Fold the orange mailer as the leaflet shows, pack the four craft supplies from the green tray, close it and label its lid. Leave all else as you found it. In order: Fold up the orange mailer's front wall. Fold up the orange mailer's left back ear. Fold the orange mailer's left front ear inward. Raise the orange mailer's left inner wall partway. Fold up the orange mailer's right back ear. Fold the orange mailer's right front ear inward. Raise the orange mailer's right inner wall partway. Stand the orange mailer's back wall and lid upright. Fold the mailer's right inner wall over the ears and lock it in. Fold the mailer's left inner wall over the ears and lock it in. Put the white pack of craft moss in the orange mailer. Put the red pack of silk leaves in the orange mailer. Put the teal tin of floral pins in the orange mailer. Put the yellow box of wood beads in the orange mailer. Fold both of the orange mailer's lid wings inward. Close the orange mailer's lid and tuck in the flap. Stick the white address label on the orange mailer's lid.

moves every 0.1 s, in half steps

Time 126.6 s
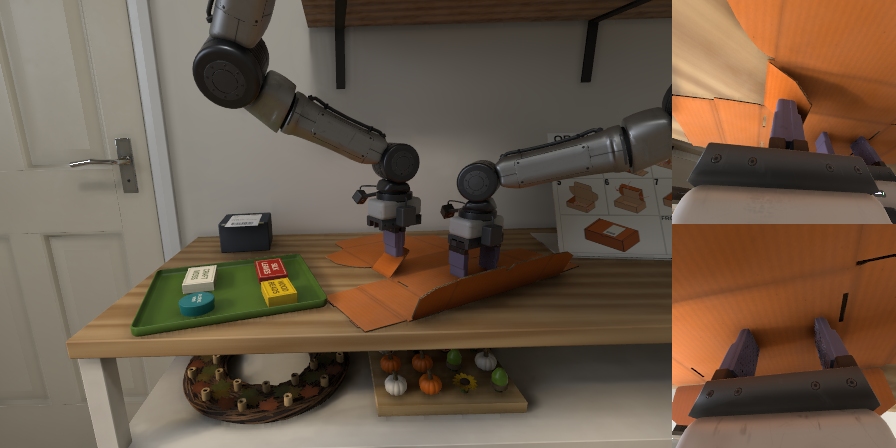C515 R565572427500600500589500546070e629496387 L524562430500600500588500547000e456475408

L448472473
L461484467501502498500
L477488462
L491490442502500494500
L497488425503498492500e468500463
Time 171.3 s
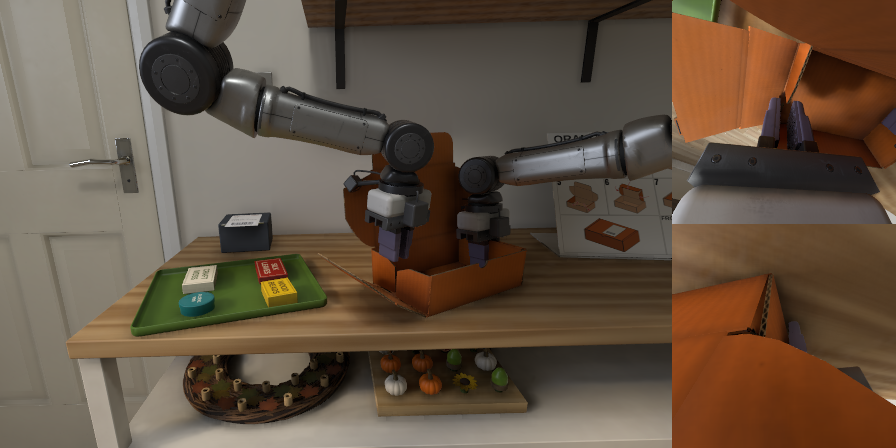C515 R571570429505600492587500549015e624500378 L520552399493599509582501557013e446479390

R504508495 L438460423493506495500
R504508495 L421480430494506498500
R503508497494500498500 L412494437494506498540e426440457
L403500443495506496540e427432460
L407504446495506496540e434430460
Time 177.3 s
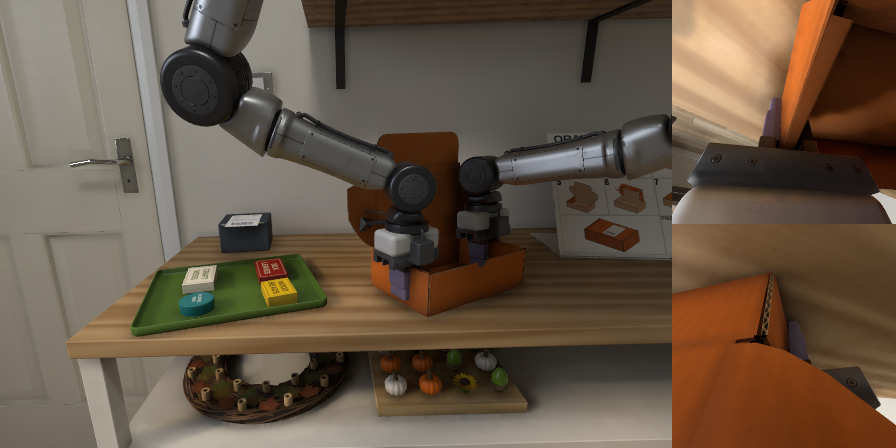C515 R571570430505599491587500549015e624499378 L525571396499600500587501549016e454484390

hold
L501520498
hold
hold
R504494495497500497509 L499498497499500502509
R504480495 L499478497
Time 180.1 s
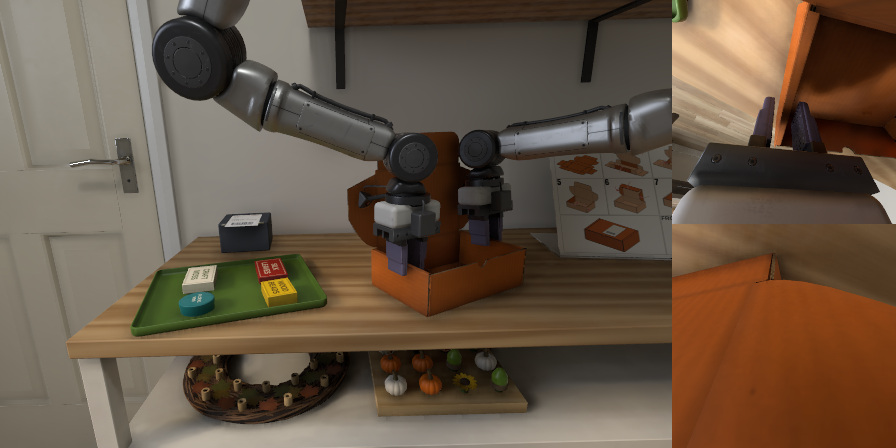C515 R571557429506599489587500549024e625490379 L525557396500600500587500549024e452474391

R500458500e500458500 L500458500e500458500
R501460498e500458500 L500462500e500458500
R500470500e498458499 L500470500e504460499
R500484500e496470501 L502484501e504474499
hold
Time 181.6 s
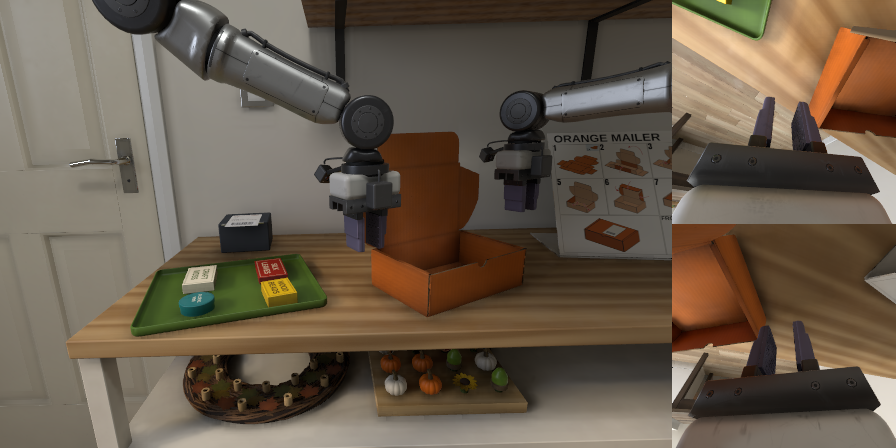C515 R589541431501600497587500549024e640478374 L505545390500600500589500547024e439456384

R559474508507500505500 L393504533500510500540e441440500
R543482504505500504500 L392504541500510500540e449442501
R523490502 L396506544500510500540e456444504
L393506545500510500540
R502500501 L393504545498510499534
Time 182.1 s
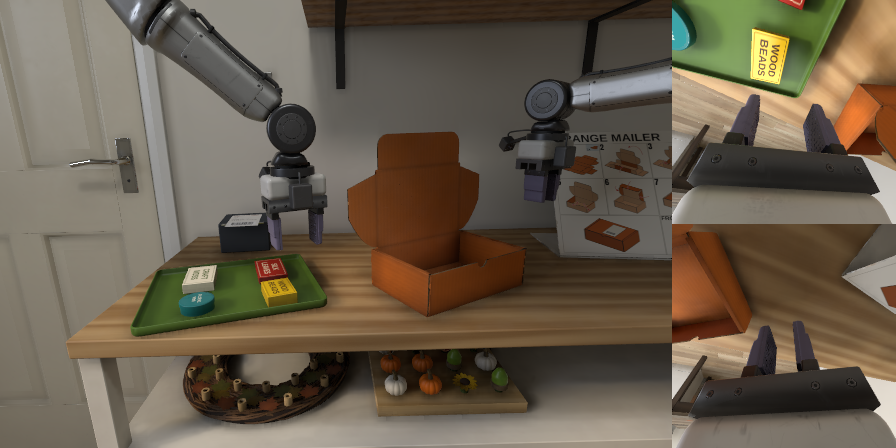C515 R596537431499600500587501549024e649475371 L477547401500600500592500538060e426441385

L393504545500510500500
L397504547500510500500
L396506544500510500500e483464513
L395504546500510500500e487466519
L396504544500510500500
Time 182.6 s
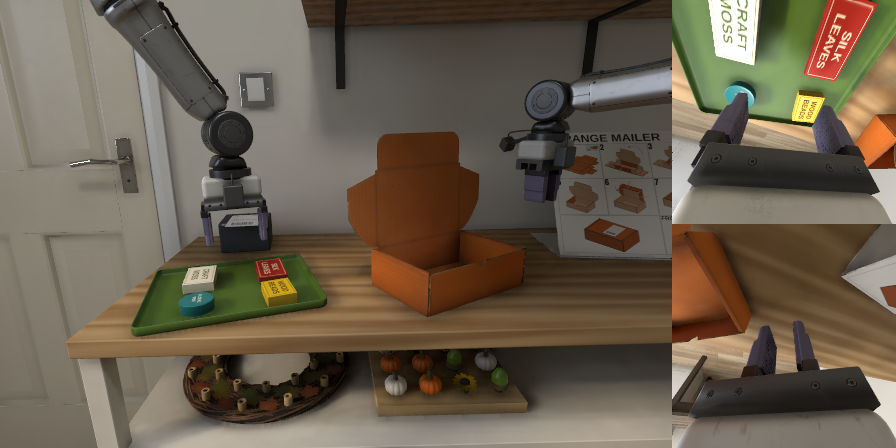C515 R597537432499600500587501549024e649476371 L450548412501600500596499530080e420431387

L401504542500510500500
L405504541500510500500
L425504533
L445502523499504502500
R500500500 L471502511499504502500
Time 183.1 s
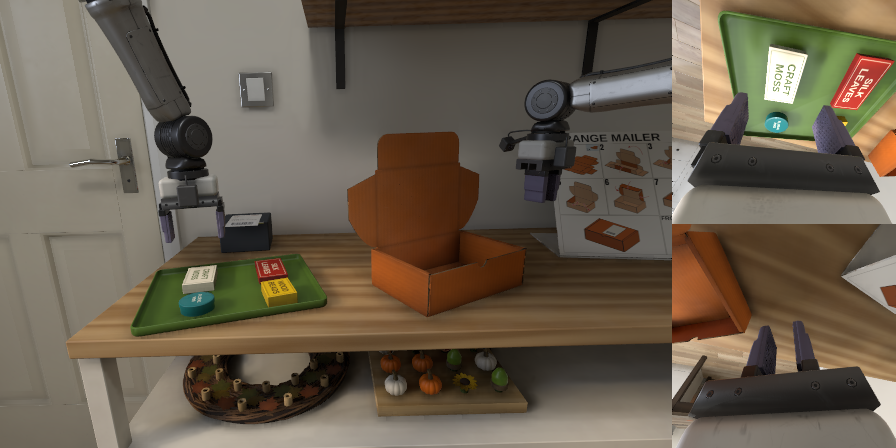C515 R597537431499600500587501549024e649476371 L430549421500600500597500524080e419427391

hold
hold
hold
hold
L504538499500500500497
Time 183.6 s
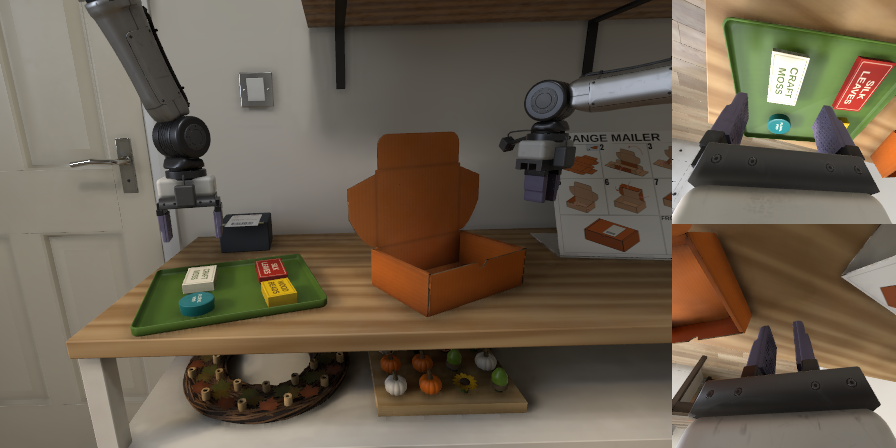C515 R596537432499600500587501549024e649476371 L429549421500600500597500523080e419427391

L506574500500500500496
L509584499e553572523
L503570499
L497550501502502501497
L500536500
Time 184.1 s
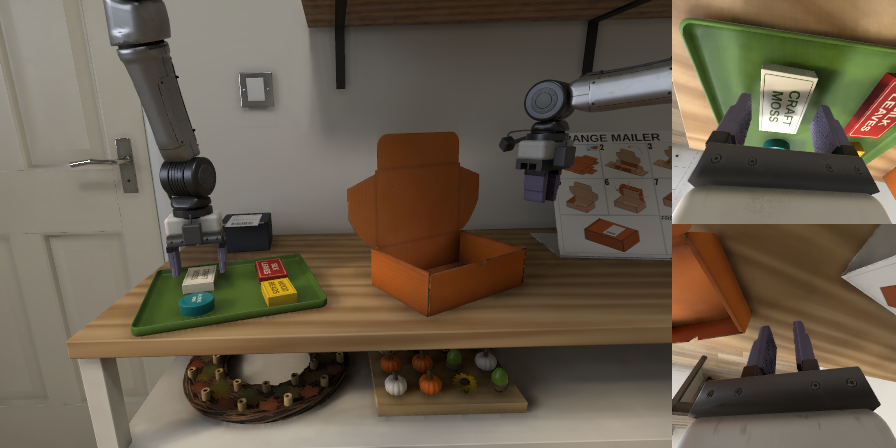C515 R597537432499600500587501549024e649476371 L430567421500600500597500522073e431443394

L500524500500500500497
L500516500
L500510500
L498504499
hold
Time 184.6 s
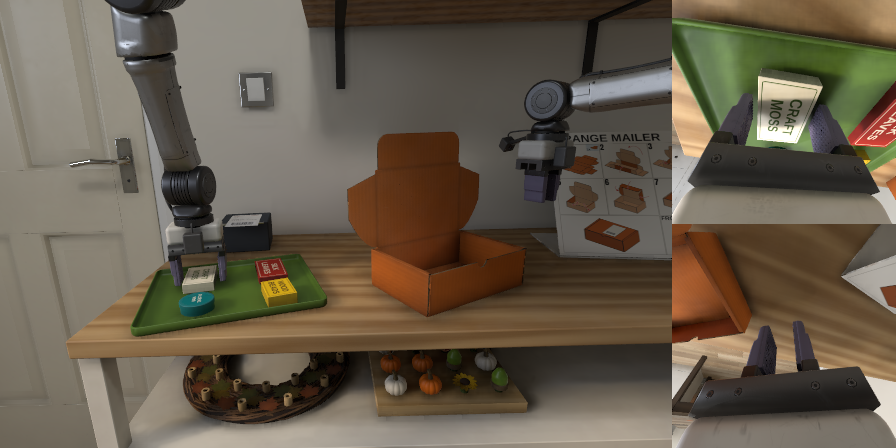C515 R597537432499600500587501549024e649476371 L430570421501600500597500523070e434447393

L499498502500500500497
hold
L500500500500500500497
hold
L500500500500500500497
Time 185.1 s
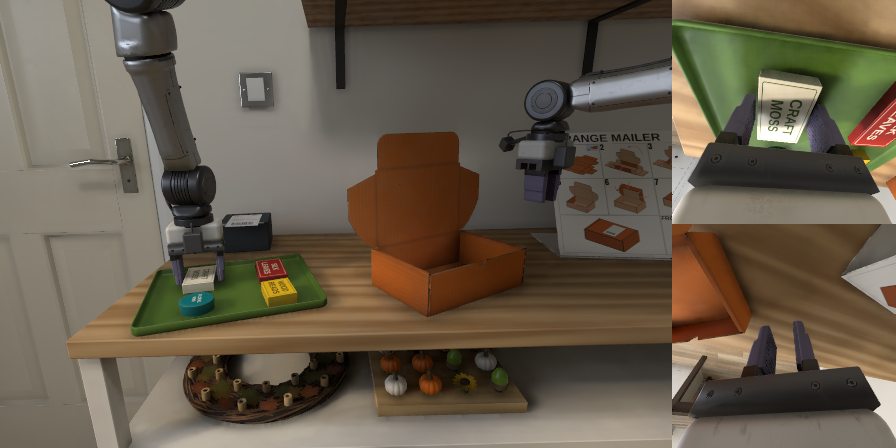C515 R597537432499600500587501549024e649476371 L430570421500600500597500523061e434447393

hold
L500500500500500500497
hold
L500500500500500500497
hold
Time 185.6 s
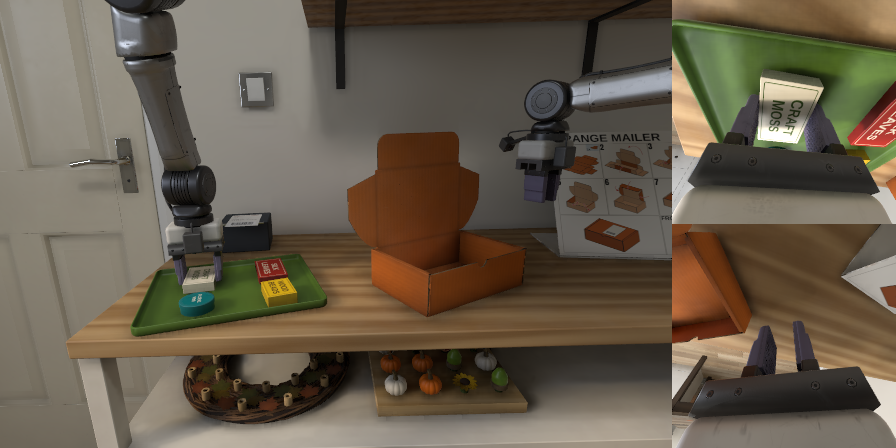C515 R597537432499600500587501549024e649476371 L430570421500600500597500523055e434447393

L500500500500500500497
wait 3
L500486500
L500466500
L497440501
L503420499e447420507
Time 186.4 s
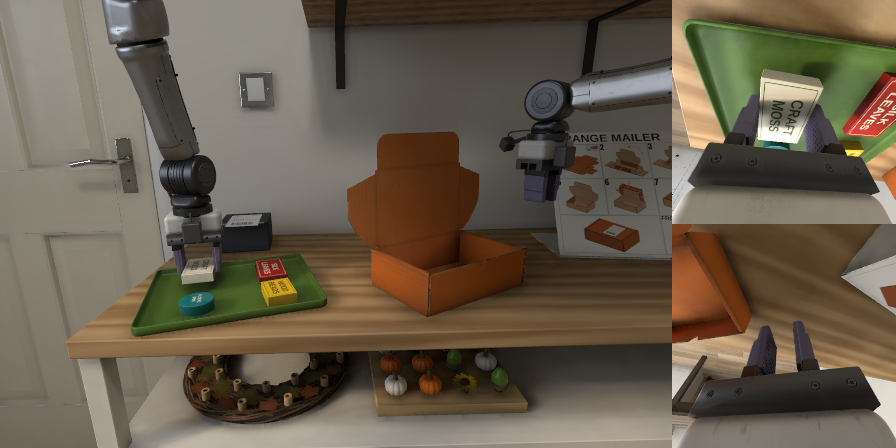C515 R597537432499600500587501549024e649476371 L430564421500600500597500522054e429440394

L518406491500498500500e443414495
L540406482
L570432469498496499500
L594460461500494500500
L609484455500494500500
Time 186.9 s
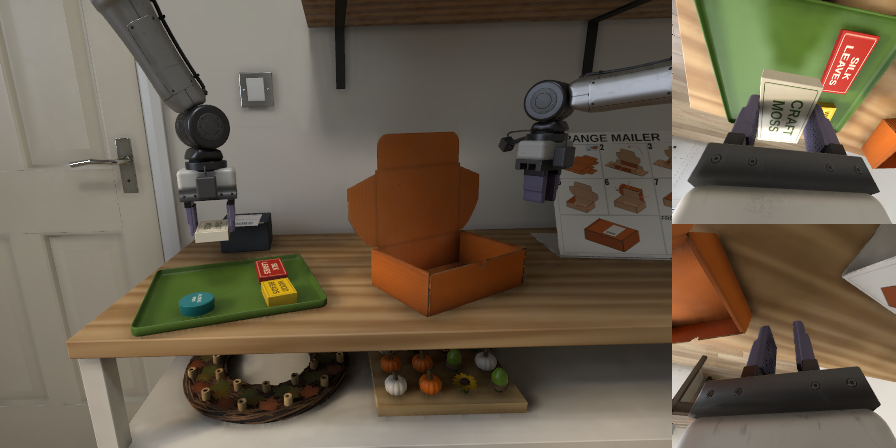C515 R596537432499600500587501549024e649476371 L443544416500600500597500525054e418425389

L610496452500494500500
L609502454501492498500
L609502454501492498500e521540501
L608502453498494499500
R500500500 L609502455498494499500
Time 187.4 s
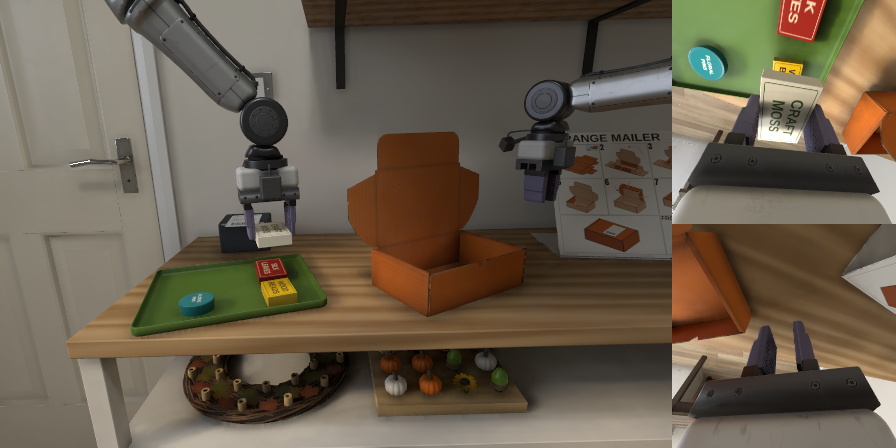C515 R596537432499600500587501549024e649476371 L472544403500600500595500531054e422435388

L609502454500494500500
L609502454500494500500e544558503
L610500458500494500500e550560507
L611500467501492498500e560560510
L613502487501492498500e568560517
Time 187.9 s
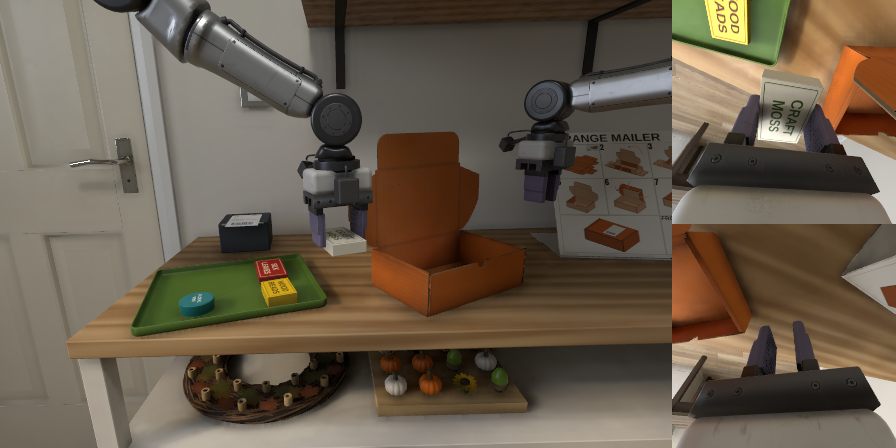C515 R597537431499600500587501549024e649476371 L501544392500600500593500537054e434450389

L614502508500494500500
L611502533500494500500
L606500550500494500500e584540540
L599500562500494500500e585530547
L597500568500494500500e585524547
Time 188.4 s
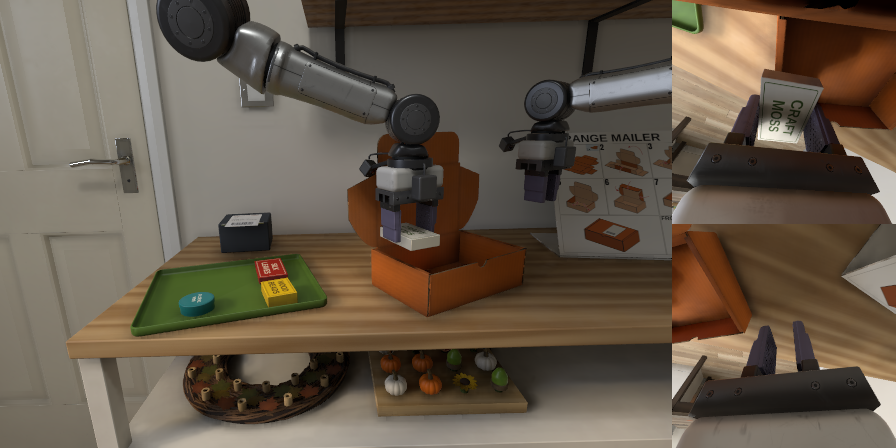C515 R596537432499600500587501549024e649476371 L529544401500600500591500542054e455462397

L597500568498494499500e587522541
L595500567500494500500e591516538
L591500566500494500500e589510536
L586500562500494500500e587506530
L569500550e571504523
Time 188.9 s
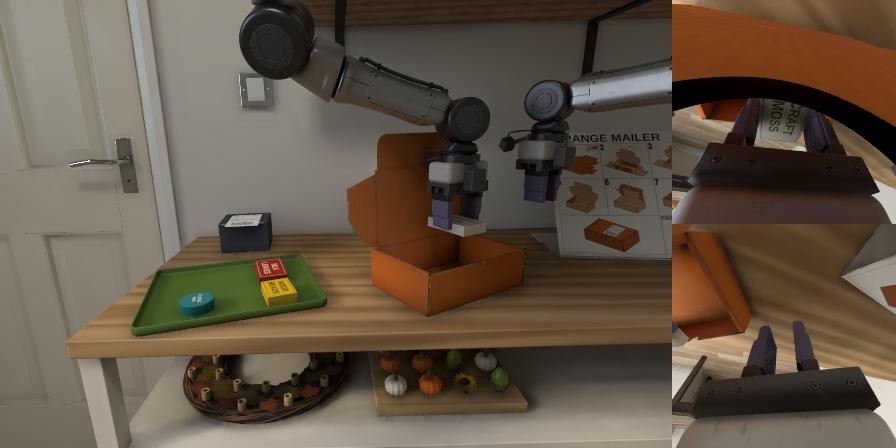C515 R597537432499600500587501549024e649476371 L553545418500600499588500547054e479466407

L548500534501496498500e550502515
L524500517
hold
hold
hold
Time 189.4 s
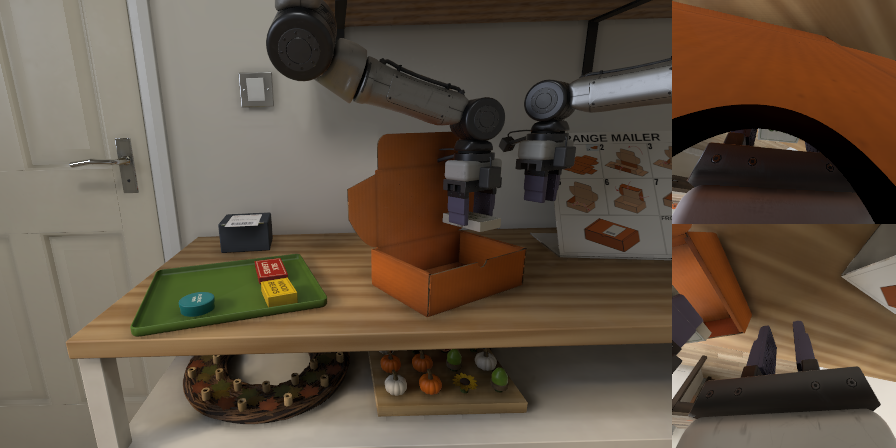C515 R596537432499600500587501549024e649476371 L560545423501600500587499549054e486466409

L497546501
L497588503
L496600501
L497582503
L499560504502500501500e540508489
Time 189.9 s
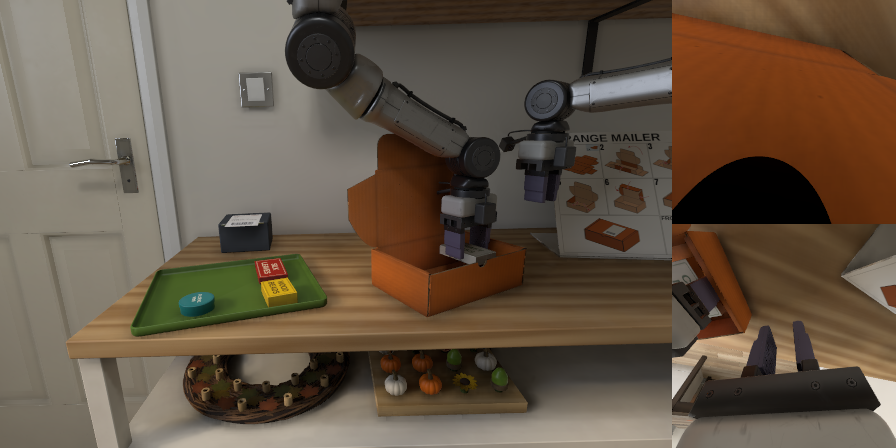C515 R597537432499600500587501549024e649476371 L559563424501600499587500549054e494471404

L500542500
L500526500
L498518499500500500509
hold
hold
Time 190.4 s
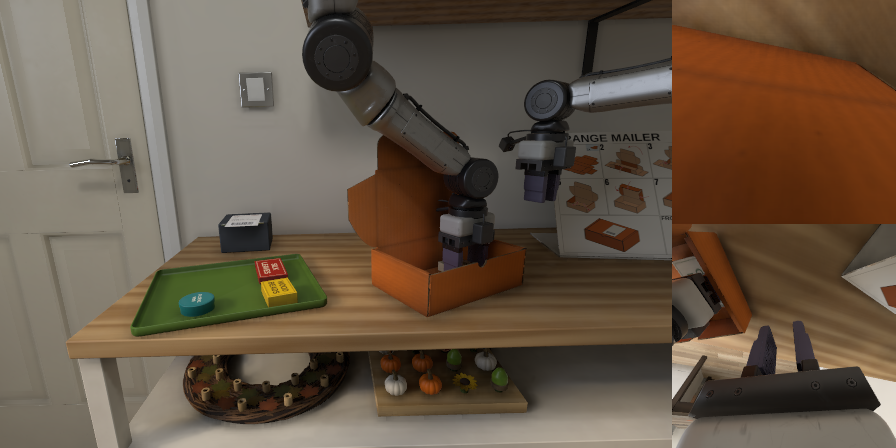C515 R597537432499600500587501549024e649476371 L559570424500600500587500549054e500471402

hold
hold
hold
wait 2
L500478500
L500452500
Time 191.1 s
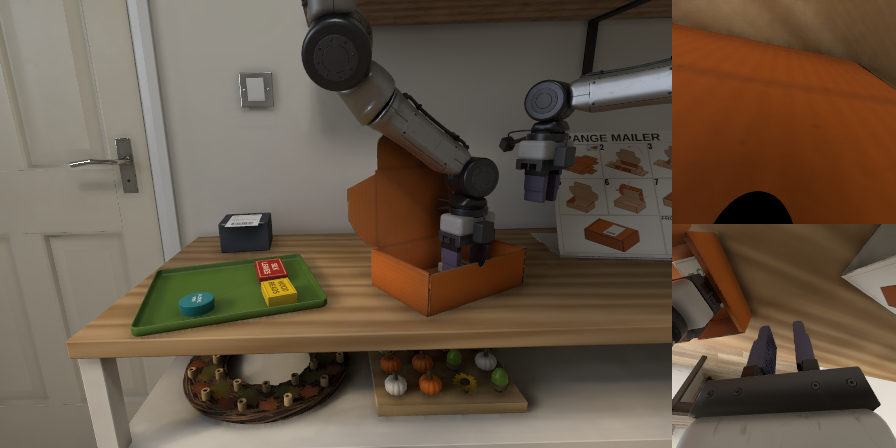C515 R597537431499600500587501549024e649476371 L559568423501600500587499549063e498471403

L500422500
L499404496e443478529
L490396486e435476528
L471404473e429478515
L446438449e420488493
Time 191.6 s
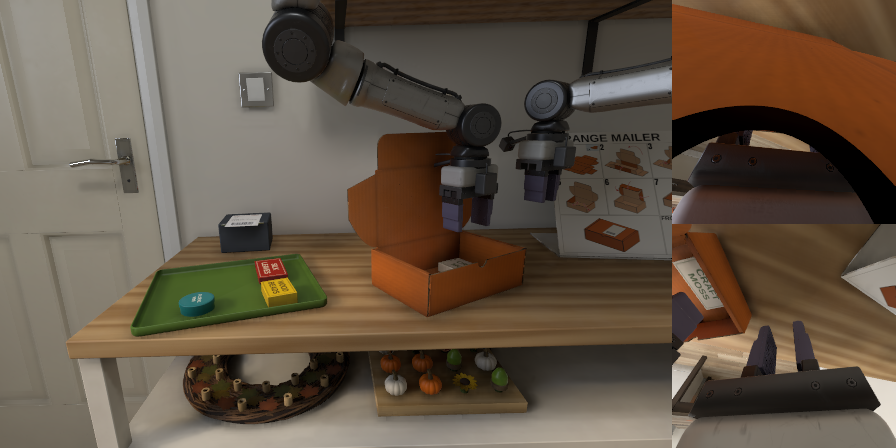C515 R597537432499600500587501549024e649476371 L557545421501600501587499549063e483466408

L423472435497500501519e412492473
L412496425e409494462
L410502424500500500500e411490456
L410502424e415486453
L410502424e417482452
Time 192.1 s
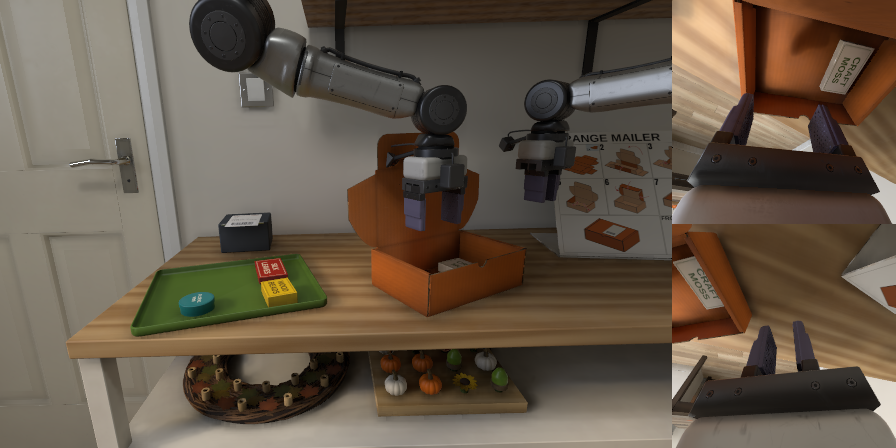C515 R597537432499600500587501549024e649476371 L535541403501600500587499549073e460464399

L409502426
L410504430
L404504447
L399506473e430454471
L403508517e441448494
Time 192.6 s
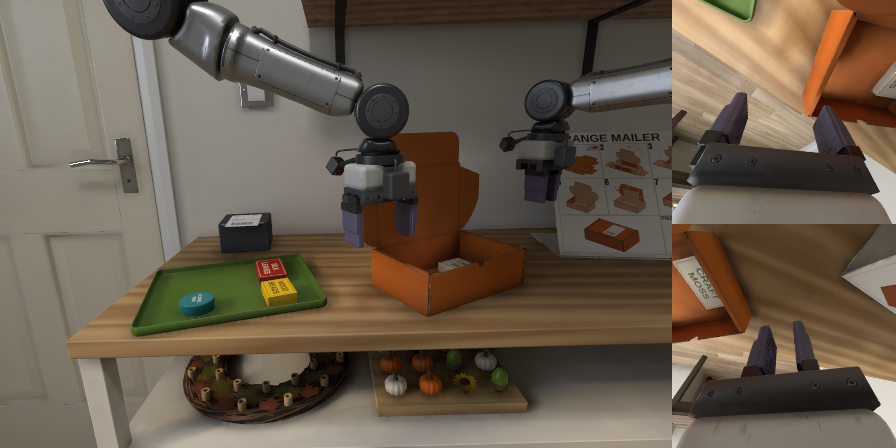C515 R597537431499600500587501549024e649476371 L511542388501600500587499549082e439456387

L410512557500502500500e454450511
L416512577500508500500e463452521
L417512579500512500500
L419512580500514500500
L418512582499514502500
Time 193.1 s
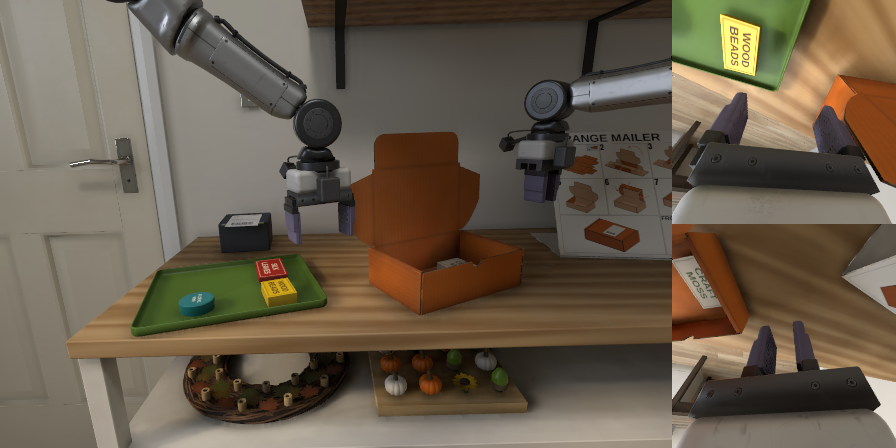C515 R596537431499600500587501549024e649476371 L488545405501600500591499542082e430443391

L418512582499514502500
L417512579500512500500
L423512575500512500500e496472530
L429510570500512500500
L443506559500510500500
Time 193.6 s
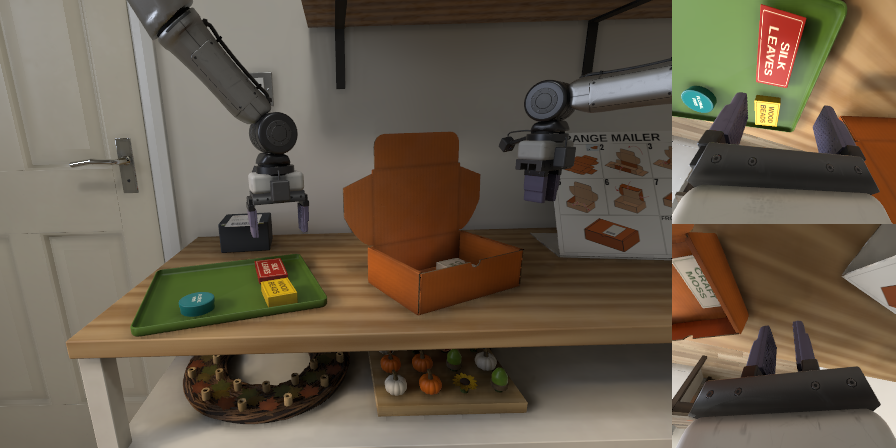C515 R596537432499600500587501549024e649476371 L468548426500600500595500531082e428436398

L459504539500506500500
L478504520500504500500
hold
hold
hold
hold
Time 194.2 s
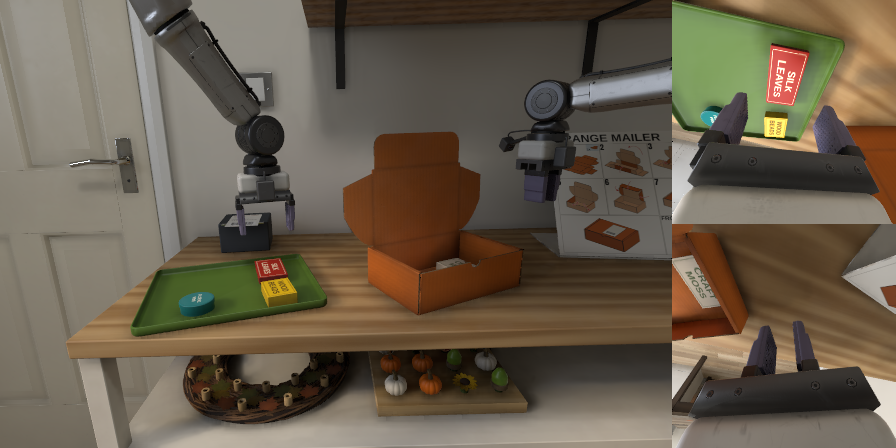C515 R597537432499600500587501549024e649476371 L462549431501600500596499528082e428435400

L503538499500500500497
L503574499500500500496
L507584498
L502566501e549546511
L499550502e539532509
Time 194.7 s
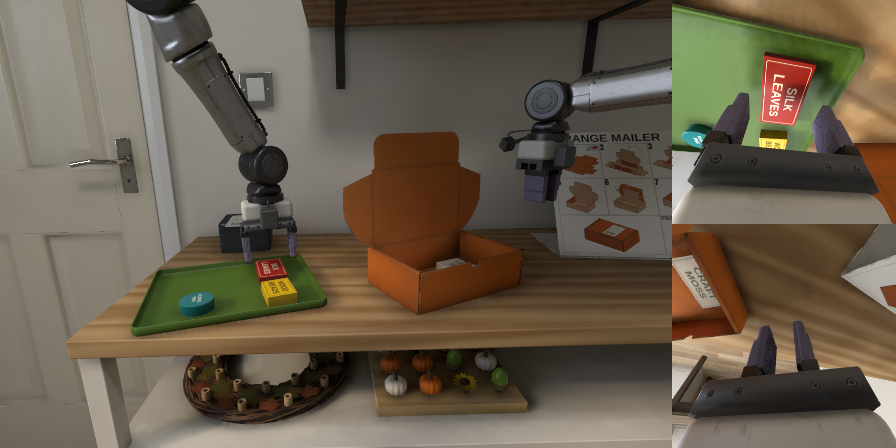C515 R597537431499600500587501549024e649476371 L463564431501600500596499528078e438445402

L499536502502502501497
L501524498
L498516499500500500497
L499508502
hold
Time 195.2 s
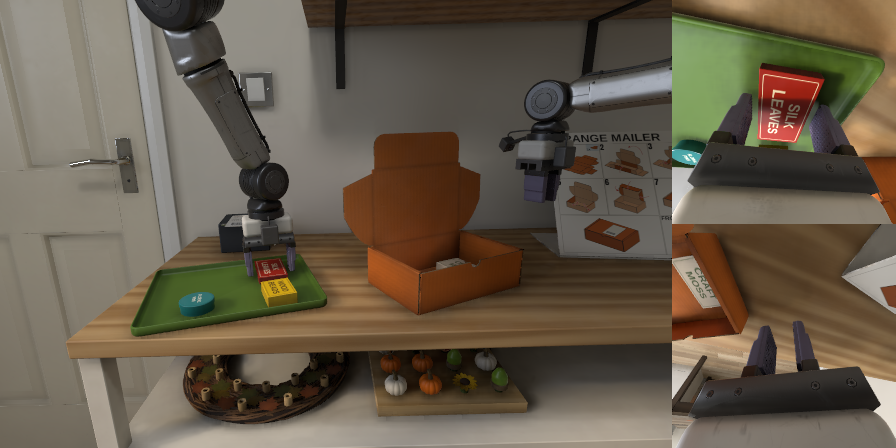C515 R597537432499600500587501549024e649476371 L463570431501600500596499528072e443450402

hold
L500500500499500502497
L500500500500500500496
L500500500500500500497
hold
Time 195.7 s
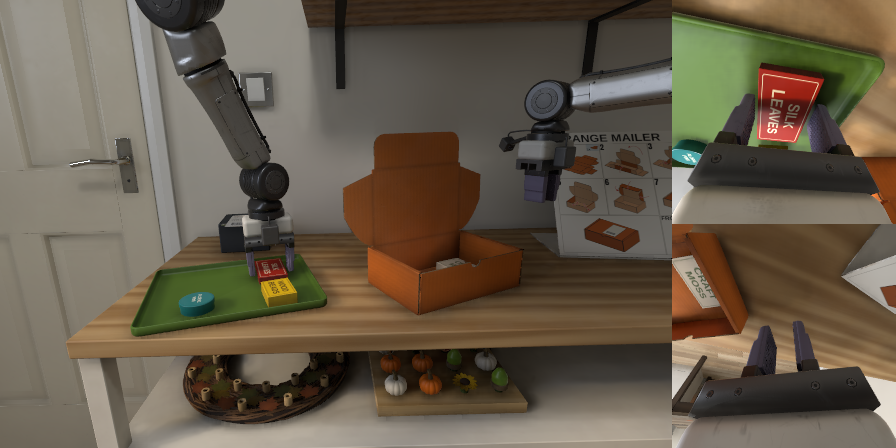C515 R597537432499600500587501549024e649476371 L462570431500600500596500528066e443450402

L500500500500500500497
hold
L500500500500500500497
hold
L500500500500500500497
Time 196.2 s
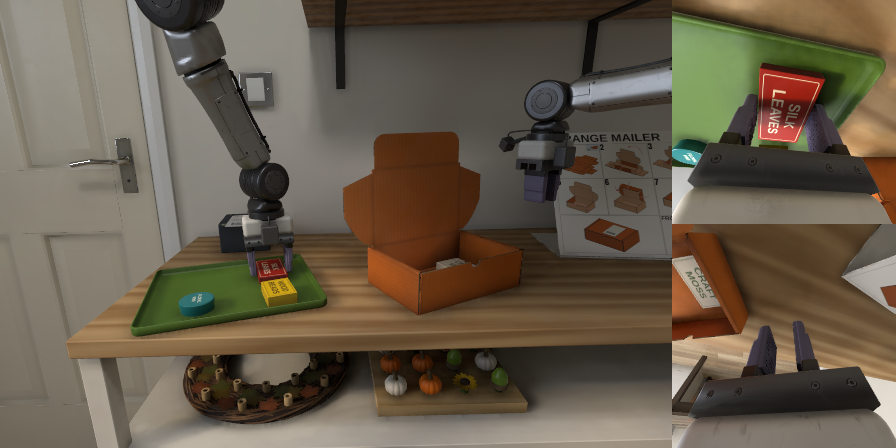C515 R597537432499600500587501549024e649476371 L462570431500600500596500528060e443450402

hold
L500500500500500500497
hold
hold
hold
L500486500500500500497
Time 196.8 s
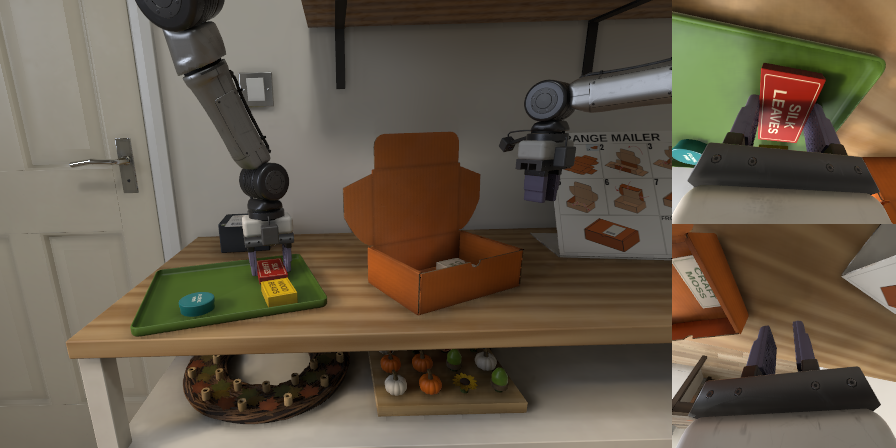C515 R597537432499600500587501549024e649476371 L462570431500600500596500528055e443450402

L500468500500500500496
L497444501500500500508
L503424499
L513408488500498500500e443438488
L526406475500496500500e446442483
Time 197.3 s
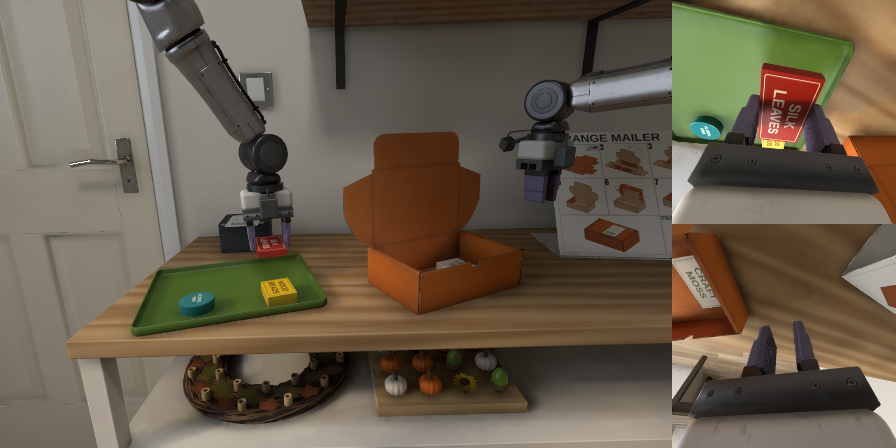C515 R596537432499600500587501549024e649476371 L463555430500600500596500528055e432439400

L548430453498494499500
L568458433498492499500
L581482420500492500500
L584494417500494500500
L584502417501494498500
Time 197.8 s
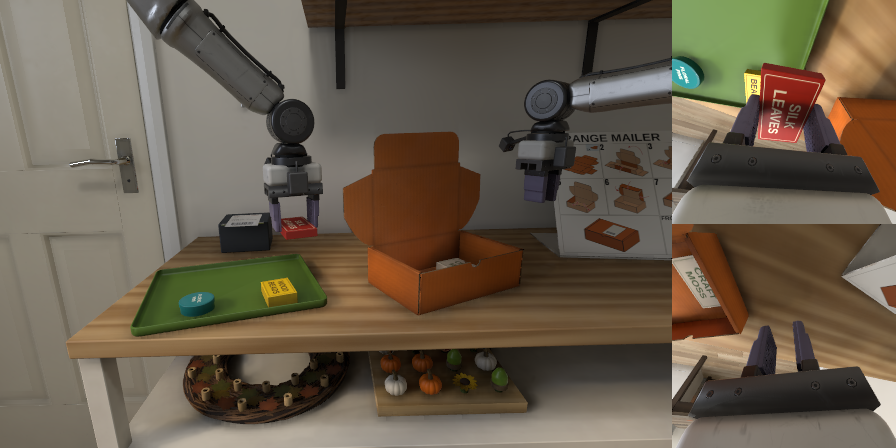C515 R596537431499600500587501549024e649476371 L480544414500600500594500534055e427438394

L583502419500494500500e524542485
L582502418500494500500e530544487
L584502423498494499500e535548485
L590502430498492499500e543556485
L597502447500492500500e553558493
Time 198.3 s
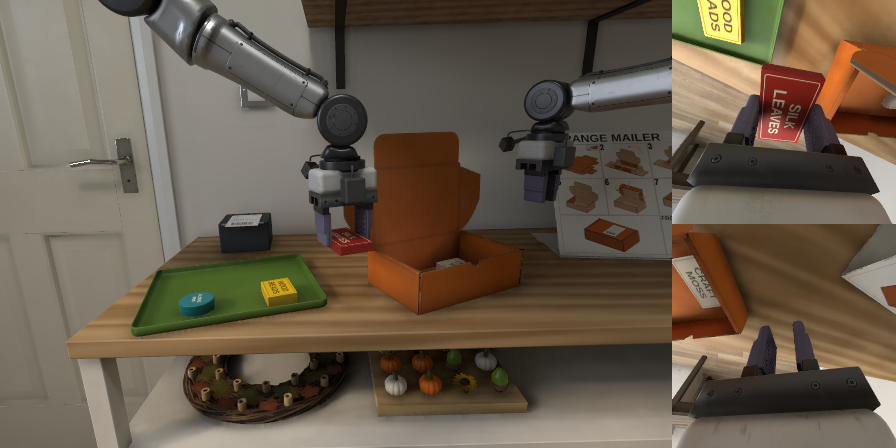C515 R596537431499600500587501549024e649475371 L502544393500600500592500539055e436451390

L601502483500494500500e565556508
L604502517500494500500e574548524
L597502551500494500500e578536538
L588500569500494500500e575526545
L579500576500494500500e571518546
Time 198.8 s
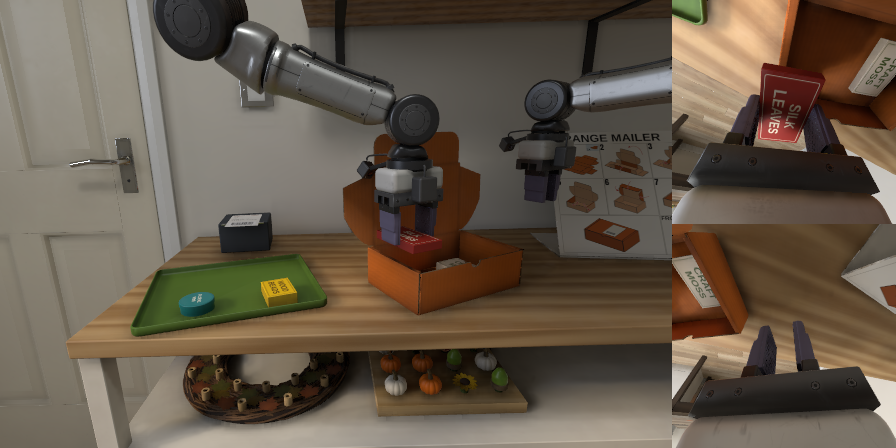C515 R597537432499600500587501549024e649475371 L528545399500600500589500545055e455462396

L574500573501494498500e568514541
L559500557501494498500e555508532
L540500542500496500500
L518500521
hold
